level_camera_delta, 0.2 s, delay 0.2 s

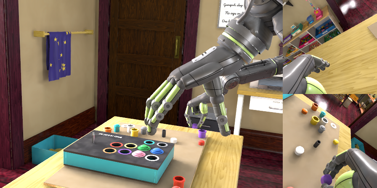R 234 393 1217, -1 100 -1, -88 0 48, 16, tips 16 31 124, 24 62 125, 6 62 125, -10 41 57, -21 41 52. L 86 168 502, 0 100 0, 100 0 -8, 96, tips 15 12 123, 21 -106 124, 4 -106 125, -13 -107 122, -28 -104 102. Base. Camera 461, 1 23 97, 100 -5 0

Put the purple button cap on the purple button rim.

R535506512500501500486t501515495i499492498m500492497r500502499l500500500 L500500500 B500500500
